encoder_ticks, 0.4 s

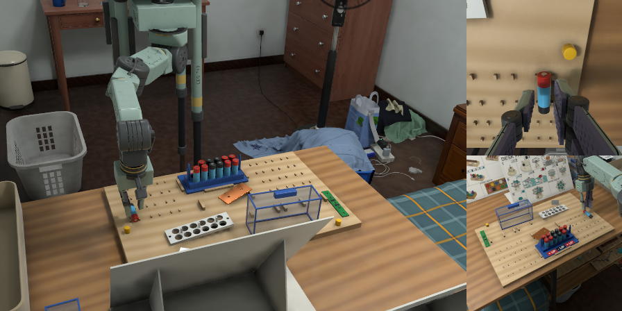R joints 36 102 -108 36 -70 105 -6, 826 -237 72, -26 -2 -97, 5 -100 0, 22. Torso joints 594. Base. Camera 1818 -359 833, -79 31 -53, 34 94 4
2462,3211,819,2454,1251,3239,1981,22,594,0,0,2048

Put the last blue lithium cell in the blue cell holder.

2471,3190,815,2475,1245,3212,1992,22,594,0,0,2048
